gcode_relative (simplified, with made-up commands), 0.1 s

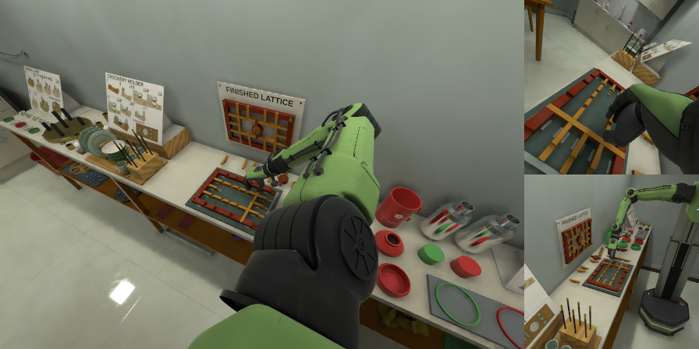R 338 -532 106, 5 2 -100, 100 7 5, 22, tips 15 28 124, 23 66 125, 6 65 125, -10 40 66. Base. Head -65 48. Camera 84 -73 781, 28 -61 -74, -91 -42 0

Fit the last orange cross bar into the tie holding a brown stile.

G91 G1 X-4.5 Y-0.6 Z-2.3 A0.4 B0.2 C0.1 S22.1
